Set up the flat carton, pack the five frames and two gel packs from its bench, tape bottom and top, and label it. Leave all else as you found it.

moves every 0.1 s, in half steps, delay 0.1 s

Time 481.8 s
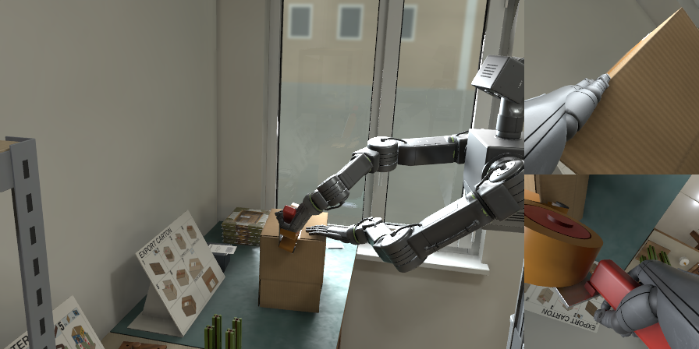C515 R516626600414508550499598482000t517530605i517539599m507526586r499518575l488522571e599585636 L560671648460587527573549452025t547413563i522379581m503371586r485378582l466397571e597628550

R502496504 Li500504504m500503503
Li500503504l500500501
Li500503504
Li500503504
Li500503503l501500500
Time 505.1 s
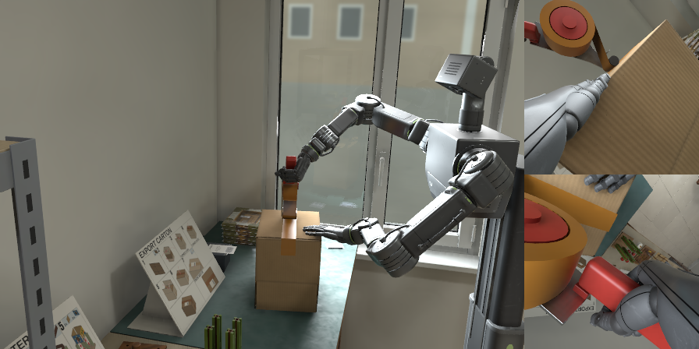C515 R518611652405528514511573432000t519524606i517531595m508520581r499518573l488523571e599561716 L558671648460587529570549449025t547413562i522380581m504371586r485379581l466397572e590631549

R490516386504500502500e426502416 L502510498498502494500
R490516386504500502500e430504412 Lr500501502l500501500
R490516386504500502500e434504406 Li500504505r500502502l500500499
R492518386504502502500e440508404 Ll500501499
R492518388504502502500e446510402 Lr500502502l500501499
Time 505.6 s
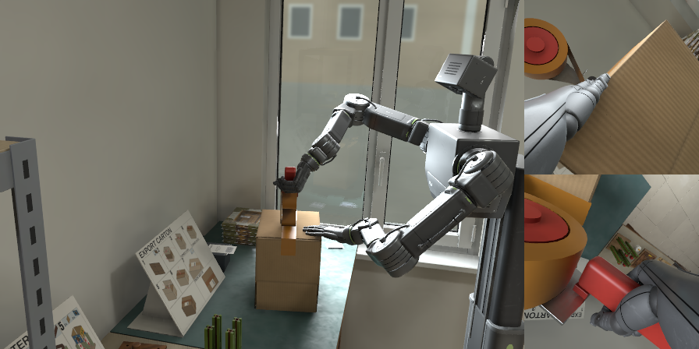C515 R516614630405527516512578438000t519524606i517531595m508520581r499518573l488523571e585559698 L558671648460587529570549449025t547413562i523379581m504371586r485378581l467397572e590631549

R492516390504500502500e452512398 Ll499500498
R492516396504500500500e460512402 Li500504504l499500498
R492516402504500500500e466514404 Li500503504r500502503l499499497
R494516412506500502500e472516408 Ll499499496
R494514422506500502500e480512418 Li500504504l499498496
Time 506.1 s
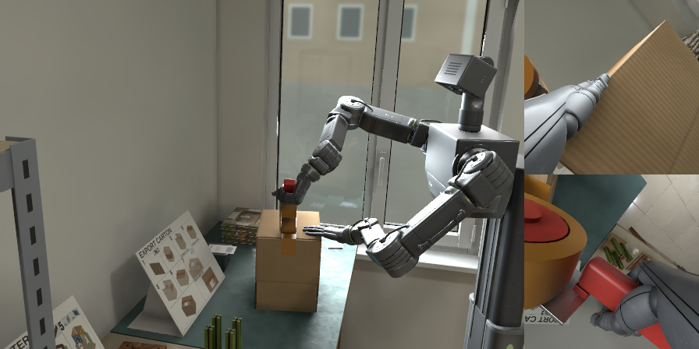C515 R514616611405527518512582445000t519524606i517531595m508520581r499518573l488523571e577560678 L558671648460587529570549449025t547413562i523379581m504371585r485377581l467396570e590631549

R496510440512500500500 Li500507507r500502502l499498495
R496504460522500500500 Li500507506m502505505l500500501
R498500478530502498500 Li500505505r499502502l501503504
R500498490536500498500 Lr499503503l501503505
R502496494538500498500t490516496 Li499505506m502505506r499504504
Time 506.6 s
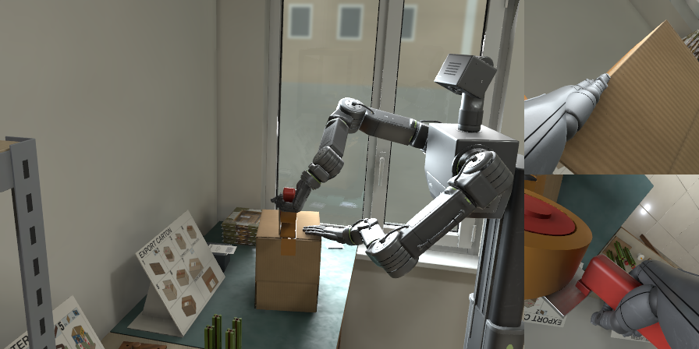C515 R513617602406524523513590460000t519526606i517532595m508521581r500517571l489522570e576559664 L558671648461587529570549449025t547413562i523379580m504371585r485377581l467396570e590631549

R502496494538500498500 Lm501506506
R502498488530500498500e496518452 Lm501505506
R500506478520500498500i499493494e494534462
R500512474i499492494e492544472
R500516478l503499496e492544476 Li499506506l500501502
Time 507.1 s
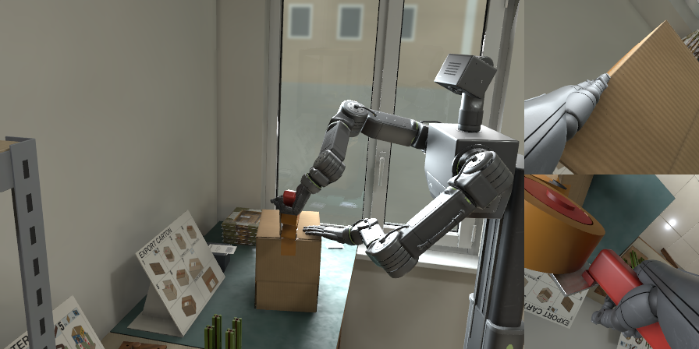C515 R513618599406520526514596477000t519527606i517533596m508521580r501516569l490520568e575562656 L558671648461587529570549449025t547413562i523379581m504371585r485378581l467396571e590631549

R502514484e494534482 Lr499504504
hold
R502504498502500500500 Lr499504505
Lr500504505
R502498502504500500500
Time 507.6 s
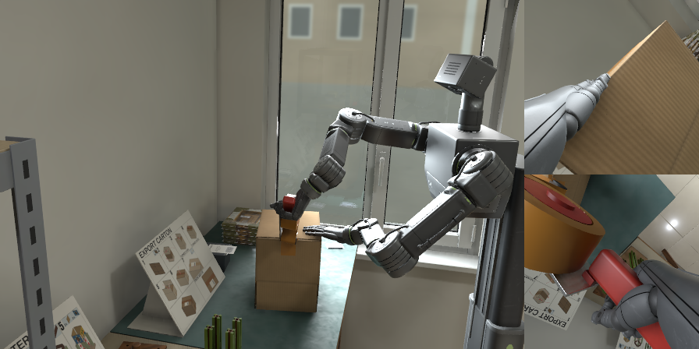C515 R513620597406520527514596477000t519527606i517533596m508521580r501516569l490520568e575566654 L558671648460587529570549449025t547413562i523380581m504371586r485378582l466396571e590631549

Lr500504504
R502498502504500498500
R504502498504496494500
R504510490506490488500e498524500
R506520484506482482500e494542502 Ll500501500
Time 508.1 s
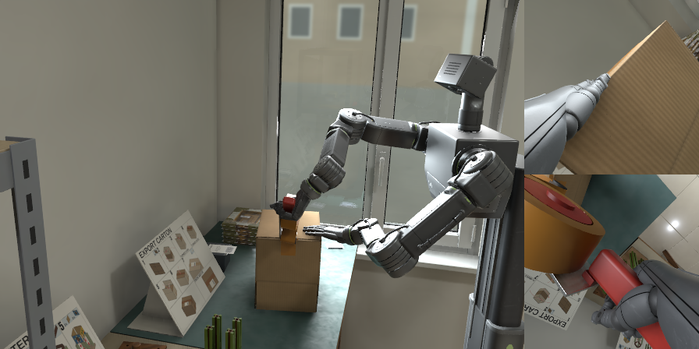C515 R513621596406521525516596479000t519527606i517533596m508521580r501516569l490520568e575567654 L558671648460587529570549449025t547413562i523380581m504371586r485378582l466396571e590631549

R504528482508476478500e494548502 Lm501505504l500501500
R504524494510478480500 Ll500501500
R506514510512486486500 Lm501505504l500501500
R506502522512494492500 L502510500l500501499
R506494524512498496500 Lm501503504l500500498
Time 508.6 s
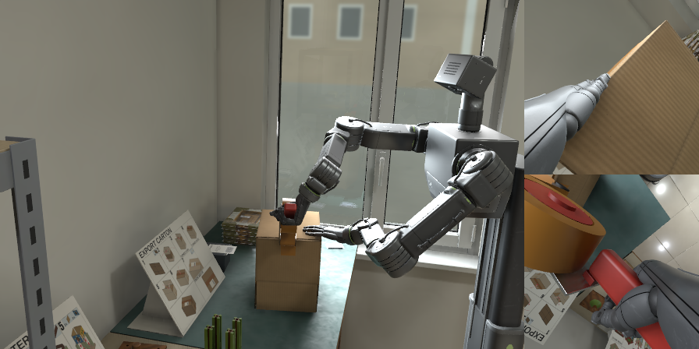C515 R514625595406530516528595486000t519527606i517533596m508521580r501516569l490520568e574573656 L558671648460587529570549449024t547413562i523380581m504372586r485379582l466397572e590631549

R504492520 Ll500500498
Ll500499497
R502496510508500498500t491514496 Lm501505505l500499496
Rr500500499l502500498 Ll499498496
R502498506 Ll499498495
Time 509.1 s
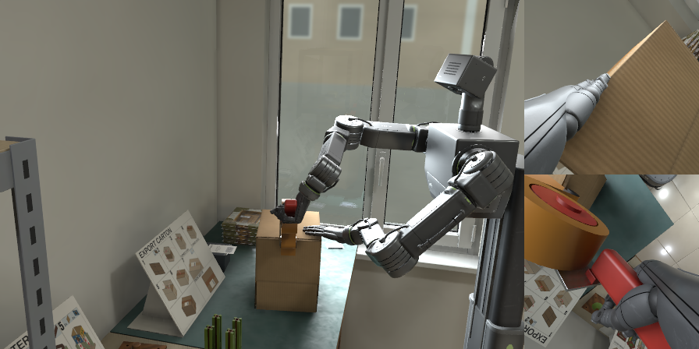C515 R514624597406530516529595488000t519527606i517534596m508521580r501516569l490519567e574572657 L558671648461587529570549448025t547413562i523380581m504371585r485378582l466396570e590631549

Ll500500501
Lm501505506l500500502
R504504506504498500500
R504512506e502498500 Ll501502503
R504524510502498500500e500500498
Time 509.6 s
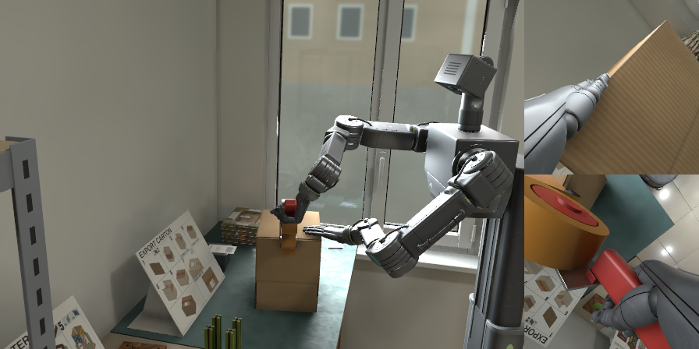C515 R514625597406530516528595488000t519527606i517534596m508521580r501516569l490519567e574572657 L558671648461587530570549449025t547413562i523380581m504371586r485378582l466395570e590631549

R502534512500500498500 Li498505506
R502536516498500498500 Lm501505505
R502528524492500500500 Ll500503503
R504510536484500500500 Ll500501500
R506490550476498502500 Ll500503503
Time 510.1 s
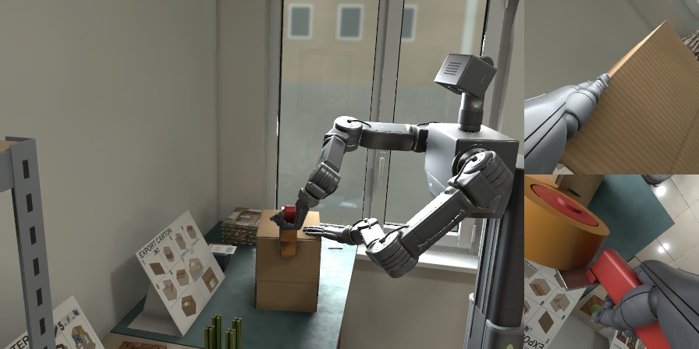C515 R514631600406531515528594482000t519527606i517534596m508521580r501516569l490519567e573574661 L558671648460587530570549448024t547413562i522380582m504372586r485379582l467397572e590631549

R508478554472498502500 L502510502i499506506r499503504l499500499
R508472552474498502500 Ll499500498
R506478540482500500500 Lm500504504l500500498
R504486526 Li499504504l500500498
Lr500502502l500500498
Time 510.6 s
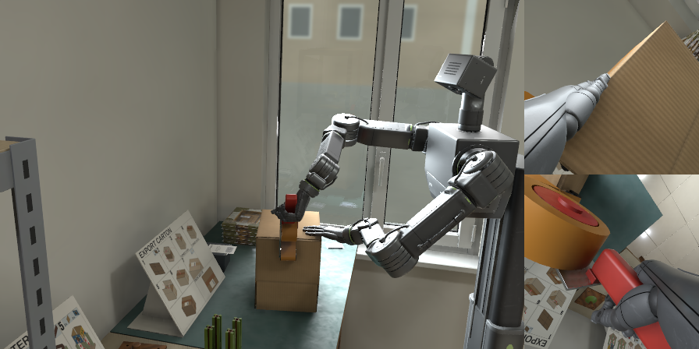C515 R515627607406531509527590465000t519527606i517534596m508521580r501516569l490519567e575573676 L558671648460587529570549449024t547413562i522380582m503372586r485378582l466397572e590631549

Ll500500498
Lm501504504l500500497
Ll500499497
Ll500500498
R502494498 Ll500500498
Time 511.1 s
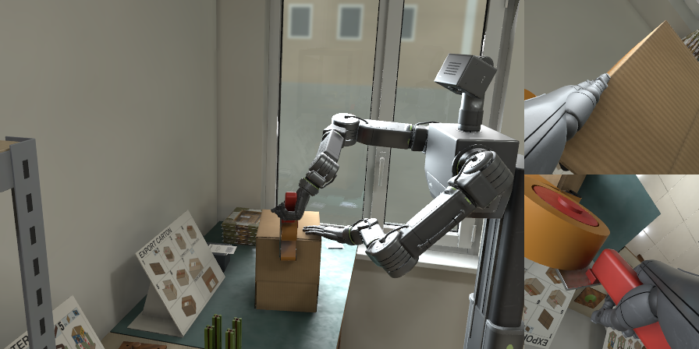C515 R515627607406532509527590465000t519527606i517534596m508521580r501516569l490519567e575573676 L558671648461587529570549448025t547413562i522379581m503371585r485378581l466396569e590631549

R500486484 Ll500501501
R500470468 L502506500i499505505m501505506l500501503
R500456452 L502502500r500503503l500500502
R500436450 L502492500l500501502
R500416458e502458462 L502478500i500505505l500501501
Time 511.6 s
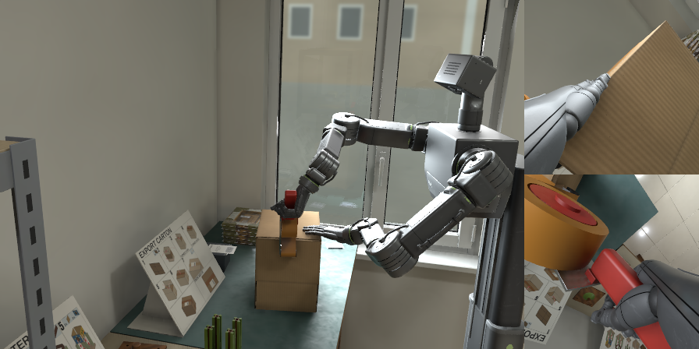C515 R514621602406532509527590466000t519527606i517534596m508521580r501516569l490520567e574571671 L558670648461587529571549449024t547413562i522380582m503372586r485379582l466397571e590631549

R500400472l503499496e506448476 L502464500m502504504r501503503e480478500
R502386482l503499495e508444484 L502452500i500504504m502503503r501501501e476474498
R502400506508492498500e512448504 L502450496498500500500i500498498m500498498r500498498
R500428536516484494500 L500456490i501496496m499496496
R496466570526474488500 L496466484500498504500m499496496
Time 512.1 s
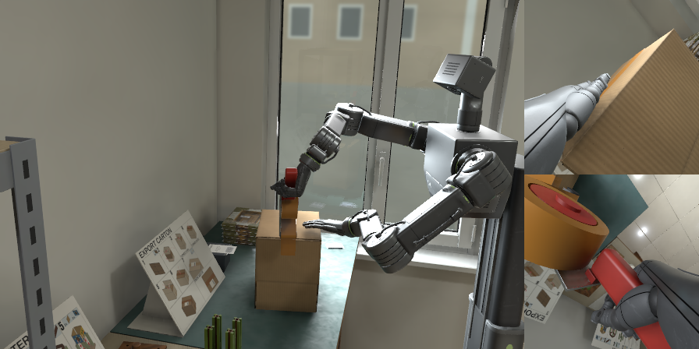C515 R513603599406532507529591469000t519527606i517534596m508521580r501516569l490519567e576561669 L557663648462588528571547448022t547413562i522382584m504373588r485379583l466397572e587627548

R494498594532466484500 L492476480500496504500i500497497m499498497
R496522610538458482500e518486574 L490484478500496506500
R500538616540456480500e520488572 L488490476500496506500i500499499
R506546616542456480500e522494570 L490492474500496506500
R512554612542456478500e520508566 L492494474500496506500
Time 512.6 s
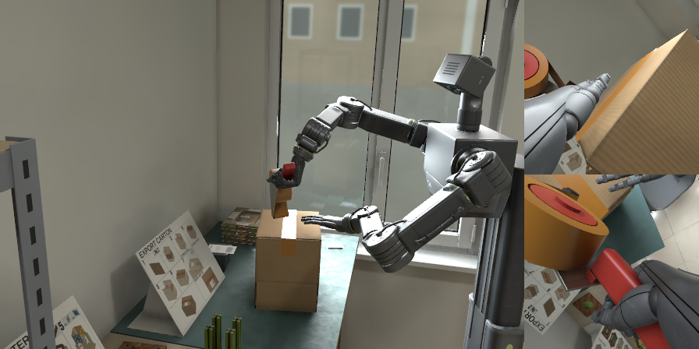C515 R512607619410542490542591499000t519527606i517534596m508521580r501516569l490519567e579559683 L555660644458587527571550450025t547413562i522379581m504372586r485379582l466397572e586626544

R514552600540460480500e516512554 L494496476500494504500
R514546582534466482500e514506540 L494498480
R512534558524476488500e510500524
Re506498512 L500500492500498502500
hold
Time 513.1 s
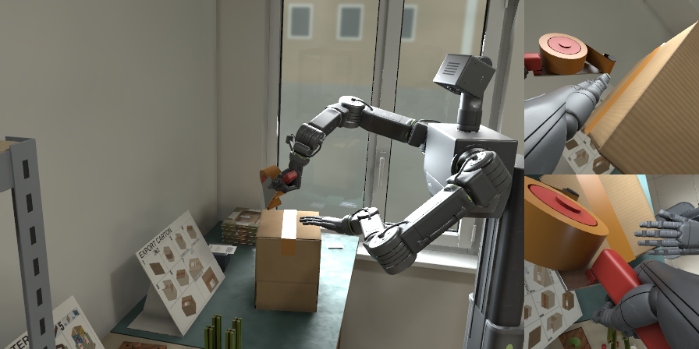C515 R514616634418553481548584526000t519527606i517534596m508521580r501516569l490519567e582560692 L553659640456586526571551452025t547413562i522379581m504371586r485379582l466397572e587625541

hold
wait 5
L502498500
hold
hold
B500501500
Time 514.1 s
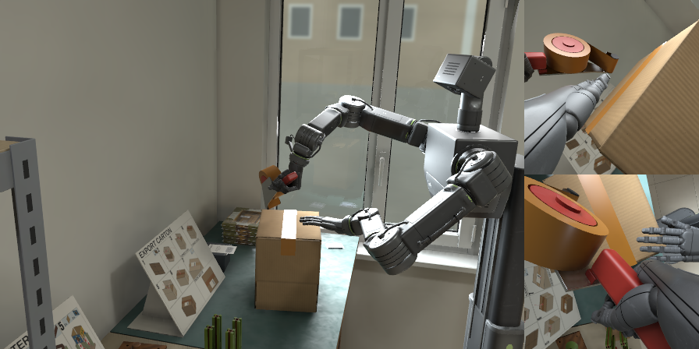C515 R514616634418554481549583527000t519527606i517534596m508521580r501516569l490519567e582560692 L553659640456586526571551452025t547413562i522379581m504371586r485379582l466397572e587626542

B502507501
B506518502
B510530503
R500498484506500500500 L498500486 B513540504
B515549505
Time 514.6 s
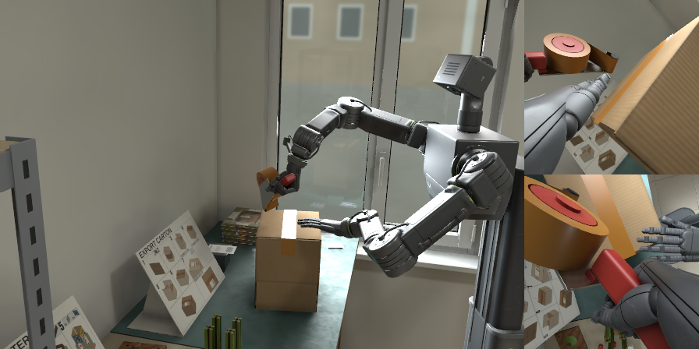C515 R510616623418554480548583527000t519527606i517534596m508521580r501516569l490519567e577560680 L549659629455586525571551452025t547413562i522379581m504371586r485379582l466397572e584625529

B517557506
B519561507
R506496502 B519562507
B519562506
B518559506
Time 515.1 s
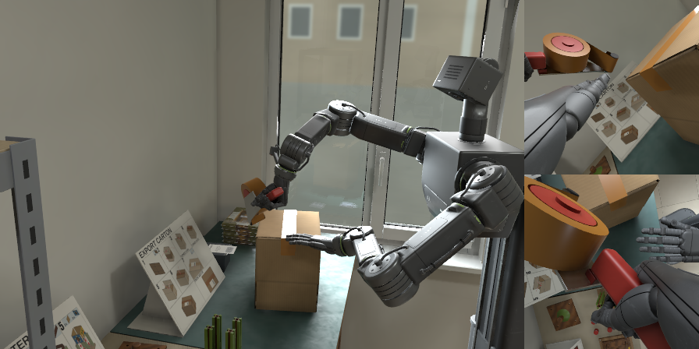C515 R499616587419554478548583529000t519527606i517534596m508521580r501516569l490519567e565560647 L538659593455586525573551454025t547413562i522379581m504371585r485379582l466397572e575626496

B517554506
B514546505
B512537504
B508526503
B504514502
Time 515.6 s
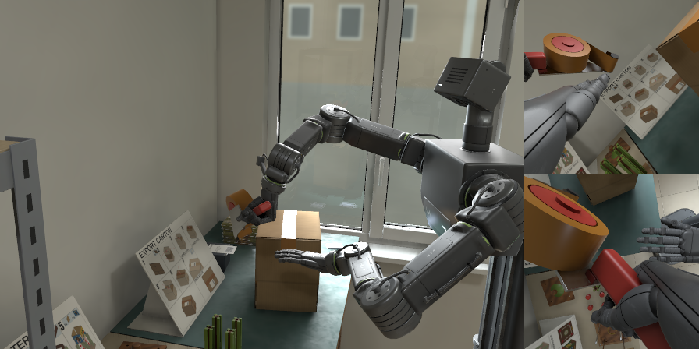C515 R491616560419554477547583530000t519527606i517534596m508521580r501516569l490519567e556560623 L530659568454586524573552456025t547413562i522379581m504371585r485379582l466397572e569626472

L504498510498500500500
hold
hold
hold
L500500492
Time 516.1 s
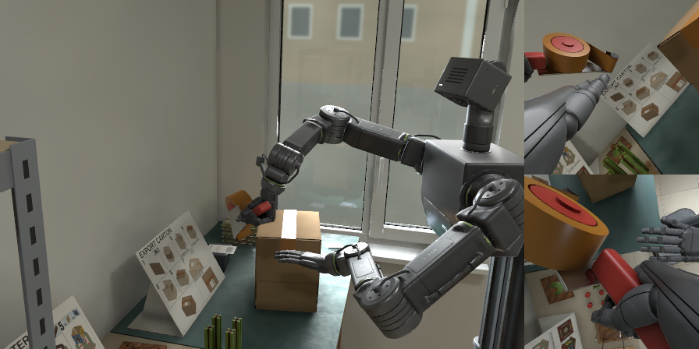C515 R491616561419554477547583529000t519527606i517534596m508521580r501516569l490519567e556560621 L530659569454586523573551455025t547413562i522379581m504371585r485379582l466397572e568626471

hold
hold
hold
hold
hold
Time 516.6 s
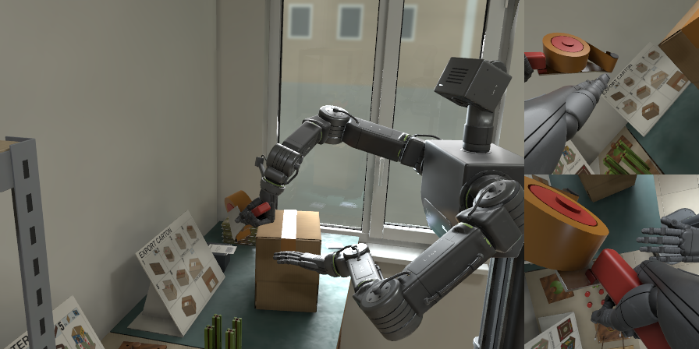C515 R491616560419554477547583530000t519527606i517534596m508521580r501516569l490519567e556560621 L530659568455586523573551455025t547413562i522379581m504371586r485379582l466397572e568626471

hold
hold
R506512518510492496500 L500500496
R508530542518482494500 L498502494500498502500
R514552568528472488500 L496504490498496502500
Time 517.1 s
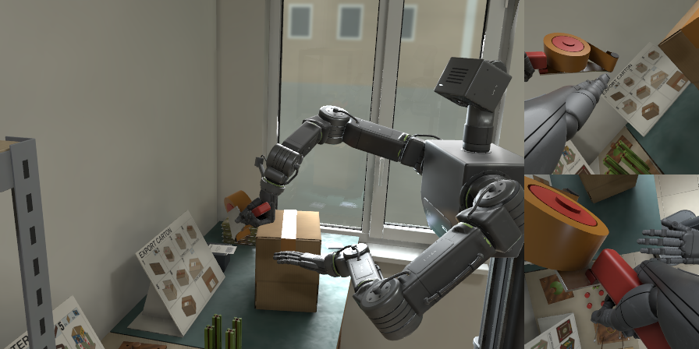C515 R491618562421556476547582534000t519527606i517534596m508521580r501516569l490519567e556560622 L530660567454586523573551455025t547413562i522379581m504371585r485379582l466397572e569626471

R518568586534464486500 L494504486498494502500
R524580592538458482500 L494504482498494504500
R526588592542456482500 L494504480498494504500
R528594588542454482500 L494504480498494504500
R530598584542454482500 L496504480
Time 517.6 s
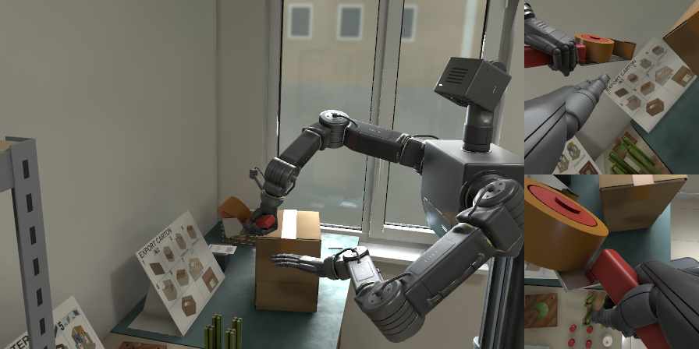C515 R495634579435570470542566563000t519527606i517534596m508521580r501516569l490519567e559566630 L528661564452585520574552457025t547413562i522379581m504371585r485379582l466397572e570626470

R532602578542454482500 L496504480498494502500
R532604574542454484500e500532508 L496506480498494502500
R532610570542452484500e496534500 L496506482496494504500
R532612566542452484500e494540496 L496506482496494504500
R532614562540452484500e490542488 L496504482498494504500
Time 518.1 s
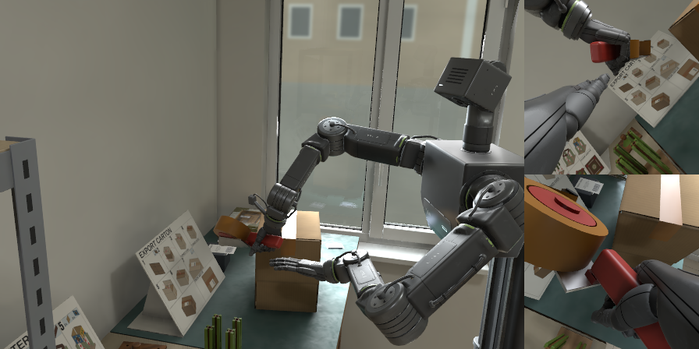C515 R501657594454584472523542588000t519527606i517534596m508521580r501516569l490519567e559573633 L527662561450585517575553459025t547413562i522379581m504371585r485379582l466397572e570627468

R532616556540452486500e492558490 L496504482498494502500e504502496
R530618552540452488500e496574492 L496504482498494502500e500496496
R530620546540452488500e500590492 L496502484496494502500
R528622542540452488500e502594486 L496502484496494504500
R528624538538452490500e508600486 L496502486
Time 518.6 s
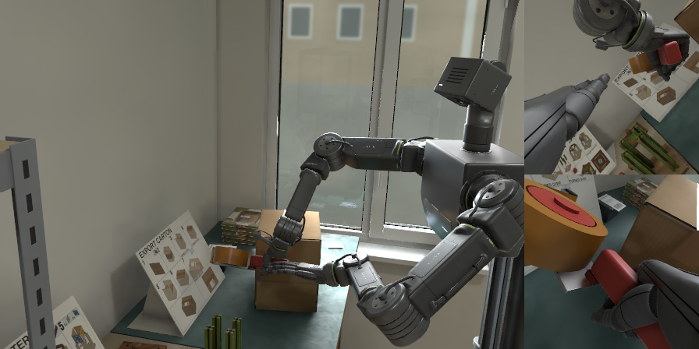C515 R507681605471594483495516599000t519527606i517534596m508521580r501516569l490519567e558587631 L525663558448584513575553461025t547413562i522379581m504371585r485379582l466397572e571626467

R526626532538450492500e508600474 L496500486498494504500
R524624526538452492500e514604470 L496498486498494504500
R520608520532458494500 L496498486
R518586514526466496500 L498498490498496502500
R512552508516478500500 L500498492498498502500
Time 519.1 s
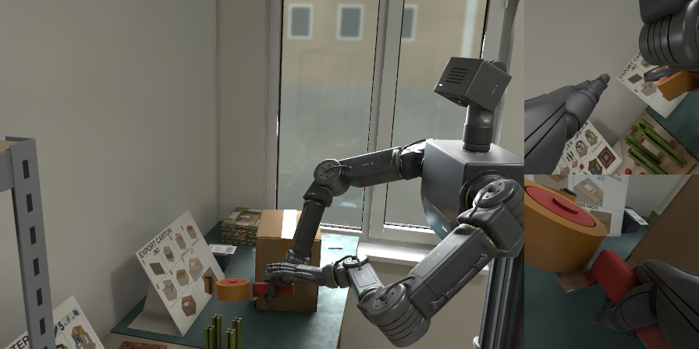C515 R511704611481598498465496594000t519527606i517534596m508521580r501516569l490519567e560605626 L524663555446583510576554463025t547413562i522379581m504371585r485379582l466397572e571627467

hold
hold
hold
hold
hold
R502510498498502506500
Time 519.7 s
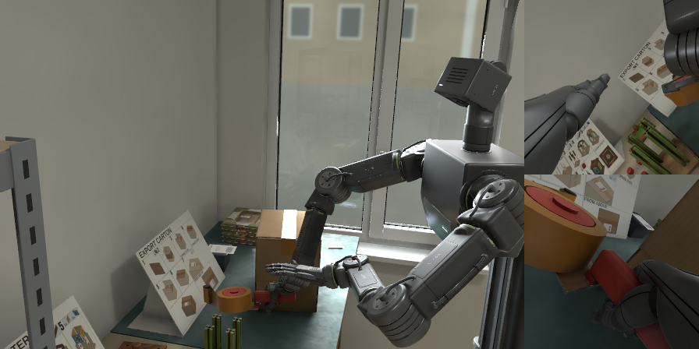C515 R511708612482598500460492591000t519527606i517533596m508521580r501516569l490519567e560608624 L524663555445583509576554463025t547413562i522379581m504371585r485379582l466397572e571627467

R504526498496504508500
R506546496496506510500
R506556498496506510500
R506556498496506510500
R506548498
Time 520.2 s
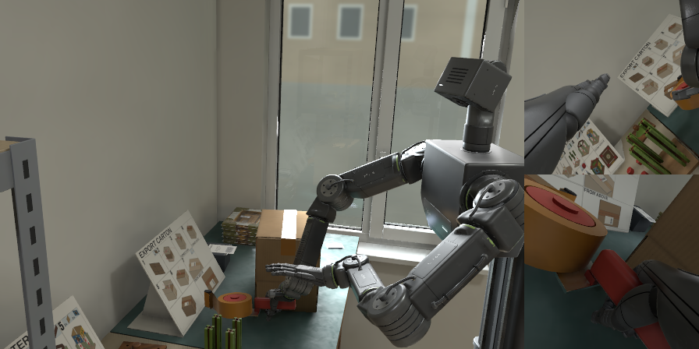C515 R512717612478598498464493593000t519527606i517533596m508521580r501516569l490519567e562615620 L524663555445583509576554463025t547413562i522379581m504371585r485379582l466397572e571627467

R504536498
R504524498
hold
R502502498
hold
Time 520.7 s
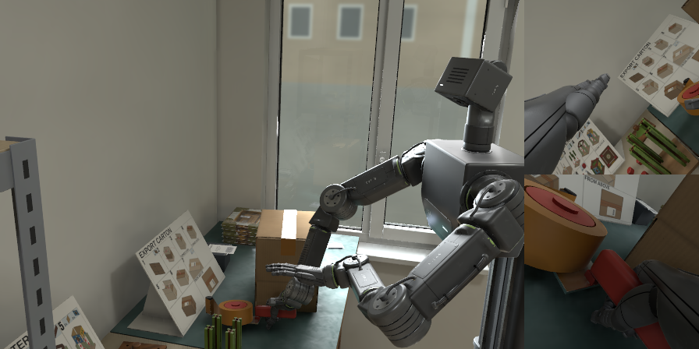C515 R512722612477597498465493593000t519527606i517534596m508521580r501516569l490519567e564619617 L524663555445583509575554463025t547413562i522379581m504371585r485379582l466397572e571627467

hold
hold
R502504498500500500500t495507499i499495497m501498496r500500499l502500498
Rt501500500i500499500m500499500r500499500l500499500
Rt500499500i500501500m500501500r499501500l499500500
Rt500498500i500501500m500502501r499501501l498501501
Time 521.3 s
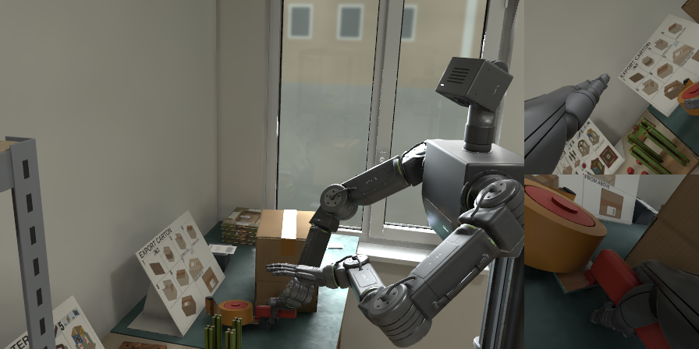C515 R512722612478597498465494593000t520527606i517535597m508521581r500516570l489519568e564619617 L524663555445583509575554463025t547413562i522379581m504371585r485379582l466397572e571627467

Rt499497500i500502500m500503500r499502501
Rt498496500i500503501m499504503r498503503l498502502
Rt495490499i501517506m496516513r491522520l492523518
Rt492483498i501531507m495526517r490544528l489541522
Rt491476498i500539505m496530517r492548524l491549518
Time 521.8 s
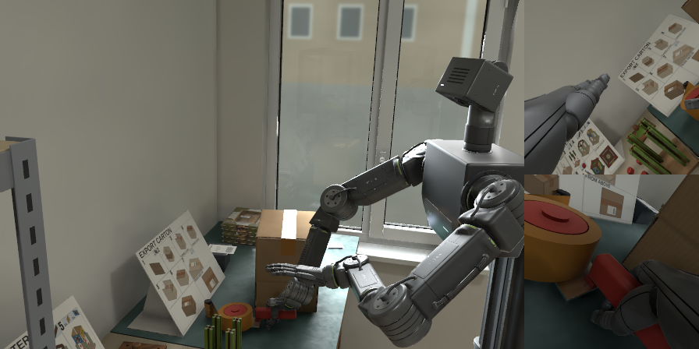C515 R512722612477597498465494593007t518524604i518552603m504536592r491535589l481538585e564620617 L524663555445583509576554463025t547413562i522379581m504371585r485379582l466397572e571627467

Rt490470497i499539499m499533512r498537512l496532508
Rt491466496i499519499m499529507r500523504l499523499
Rt492469495i500505500m501529502r501513502l501511498
Rt494477496i501495502m502524500
Rt497487496i501494501m501511500r500504500l500503499
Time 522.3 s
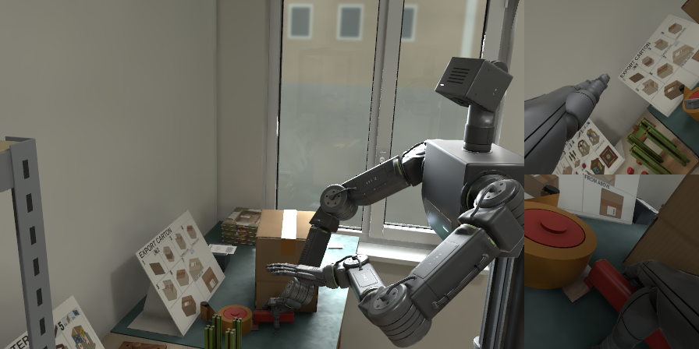C515 R512722611477597498465494593081t508485600i518583605m503582604r489576602l477578591e564620617 L524663555445583509575554463025t547413562i522379581m504371585r485379582l466397572e571627467

Rt504509504m500499501
Rt505516505i500496500m500493501r500503500
Rt505517505m500494500r500503500l500501500
Rt503511503i500499500m500498500
Rt502512503i500497501m500499500r501500500
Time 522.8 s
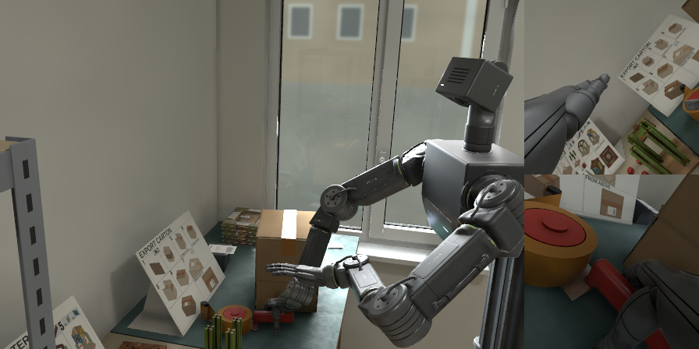C515 R512722611477597497465494593073t512493603i518578605m504580605r489580602l477579590e564620617 L524663555445583509575554463025t547413562i522379581m504371585r485379582l466397572e571627467

Rt501508501i500501500m500499500r500499500
Rt501509501
R498498502t501510501
R494492502t501510501
R488478502t500509501
